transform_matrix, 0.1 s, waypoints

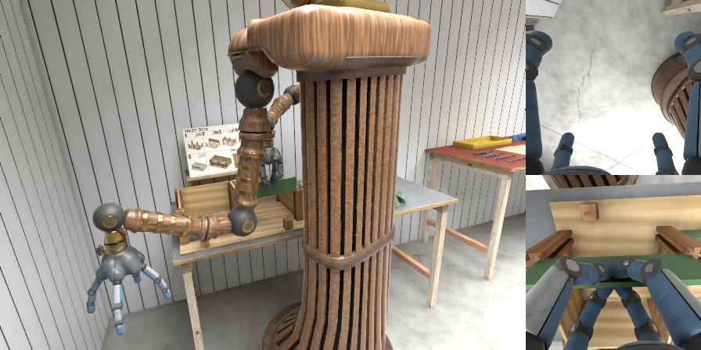R 331 7 232, 1 -1 -100, 93 37 0, 8, tips 0 -13 176, 11 -3 176, -2 14 176, -14 3 176. L 160 721 78, 0 0 -100, 89 -45 0, 195, tips 0 110 179, 110 0 179, 0 -110 179, -110 0 179. Base. Camera -696 828 683, 76 -58 -30, -62 -78 -7
right matrix: -0.365 0.931 0.009 0.331 0.931 0.365 -0.011 0.007 -0.013 0.005 -1.000 0.232; gripper: 0.008; thumb: 0.000 -0.013 0.176; index: 0.011 -0.003 0.176; middle: -0.002 0.014 0.176; ring: -0.014 0.003 0.176
left matrix: 0.453 0.891 0.000 0.160 0.891 -0.453 0.001 0.721 0.001 -0.001 -1.000 0.078; gripper: 0.195; thumb: 0.000 0.110 0.179; index: 0.110 0.000 0.179; middle: 0.000 -0.110 0.179; ring: -0.110 0.000 0.179
base: 0.000 0.000 0.000

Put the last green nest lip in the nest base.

right matrix: -0.365 0.931 0.016 0.331 0.931 0.365 0.003 0.007 -0.003 0.016 -1.000 0.224; gripper: 0.000; thumb: -0.007 0.015 0.155; index: -0.022 0.019 0.148; middle: 0.018 -0.024 0.143; ring: 0.023 -0.019 0.144
left matrix: 0.452 0.892 -0.007 0.160 0.892 -0.452 0.005 0.720 0.001 -0.008 -1.000 0.079
base: 0.000 0.000 0.001
